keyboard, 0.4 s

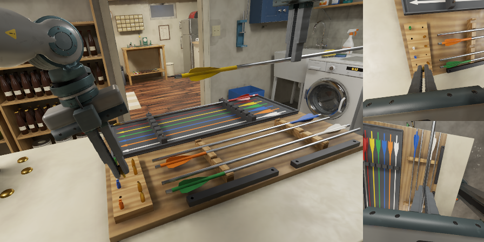R 279 88 539, 0 100 0, 35 -1 -94, 8. L -150 263 351, 19 98 7, 92 -21 35, 7. Base. Camera 373, -3 42 91, 100 7 0

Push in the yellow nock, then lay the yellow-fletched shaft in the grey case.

R> x8 L> d24 r65 w19 i11 l29 x7
